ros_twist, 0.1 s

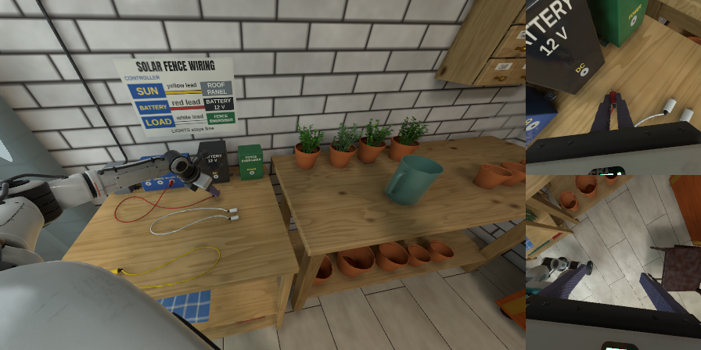R 340 -489 1122, 0 0 -100, 0 -100 0, 128. L 527 505 821, 47 -2 -88, -3 -100 0, 13. Base. Head 30 38. Camera 145 43 1354, 69 39 -61, 50 -87 0

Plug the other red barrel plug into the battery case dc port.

right_twist: {linear: {x: 0.000, y: 0.000, z: 0.000}, angular: {x: 0.00, y: 0.00, z: 0.00}}
right_gripper: {position: 0.128}
left_twist: {linear: {x: 0.010, y: 0.002, z: 0.143}, angular: {x: 0.00, y: -0.01, z: 0.17}}
left_gripper: {position: 0.000}
cmd_vel: {linear: {x: 0.000, y: 0.000}, angular: {z: 0.00}}
head: {pan: 0.00, tilt: 0.00}
